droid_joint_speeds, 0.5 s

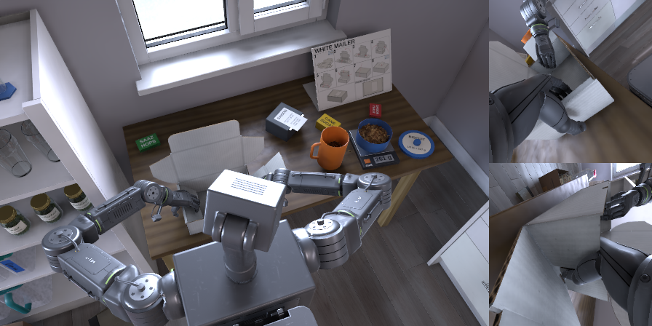R joints 48 57 -81 110 50 -28 -36, 483 -154 25, 54 -6 -84, 6 100 -4, 0, tips 12 31 104, 17 41 105, 3 42 104, -11 41 102, -24 40 91. L joints 74 45 -99 99 103 -43 -48, 456 93 59, 0 0 -100, 0 100 0, 57, tips 12 -5 104, 18 -75 105, 3 -75 105, -10 -74 102, -23 -75 91. Torso joints 705. Base. Camera -223 55 1261, 55 -15 -82, -31 -95 -3

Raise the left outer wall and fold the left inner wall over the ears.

[0.00, 0.00, 0.00, 0.00, 0.00, 0.00, 0.00, 1.00, 0.000, 0.000, 0.000, 0.000, 0.000, 0.000, 0.001, 0.000, -0.003, 0.000, 0.000, 0.000, 0.000, 0.000, 0.000, -0.01, -0.01, 0.01, -0.01, 0.01, 0.00, -0.01, 0.35, 0.000, -0.010, 0.000, 0.000, 0.002, 0.000, 0.000, 0.001, 0.002, 0.000, 0.008, 0.000, 0.000, 0.010, 0.000, 0.000, 0.000, 0.000, 0.000]
